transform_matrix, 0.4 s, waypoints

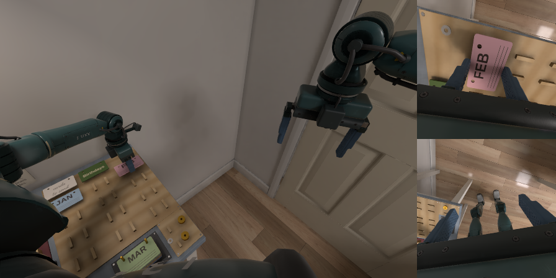R 464 -74 335, 0 0 -100, 0 -100 0, 110. L 458 493 38, 0 0 -100, -49 -87 -1, 57. Base. Head 20 43. Camera 107 29 628, 69 25 -68, 34 -94 0
right matrix: 1.000 0.000 -0.001 0.464 0.000 -1.000 0.000 -0.074 -0.001 0.000 -1.000 0.335; gripper: 0.110
left matrix: 0.873 -0.487 0.004 0.458 -0.488 -0.873 0.004 0.493 0.002 -0.006 -1.000 0.038; gripper: 0.057
base: 0.000 0.000 0.000
head: 0.352 0.751

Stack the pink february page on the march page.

right matrix: 1.000 0.000 0.000 0.464 0.000 -1.000 0.000 -0.074 0.000 0.000 -1.000 0.336
left matrix: 0.873 -0.487 0.002 0.351 -0.487 -0.873 0.003 0.398 0.001 -0.003 -1.000 0.065; gripper: 0.049
head: 0.349 0.750
